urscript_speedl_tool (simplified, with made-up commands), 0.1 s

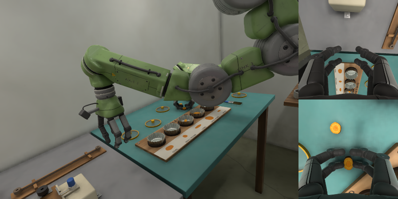R 163 415 1015, 1 100 6, 99 0 -17, 8, tips 19 -13 128, 18 10 126, -18 18 129, -18 -18 129. L -150 275 492, 0 100 0, -70 0 72, 34, tips 19 26 147, 18 -25 147, -18 -25 147, -18 25 146. Base. Camera 413, -5 30 95, 99 15 0

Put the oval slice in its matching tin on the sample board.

right: speedl(in_tool([0.006, 0.001, -0.059, 0.00, 0.00, 0.00]), a=5)
right: rq_move(240)
right: set_thumb([0.000, 0.000, 0.000])
right: set_index([0.000, 0.000, 0.000])
right: set_middle([0.000, 0.000, 0.000])
right: set_ring([0.000, 0.000, 0.000])
left: speedl(in_tool([0.227, -0.063, -0.055, 0.03, -0.02, -0.43]), a=5)
left: rq_move(185)
left: set_thumb([0.000, 0.000, 0.000])
left: set_index([0.000, 0.000, 0.000])
left: set_middle([0.000, 0.000, 0.000])
left: set_ring([0.000, 0.000, 0.000])
set_base([0.000, 0.000, 0.00])
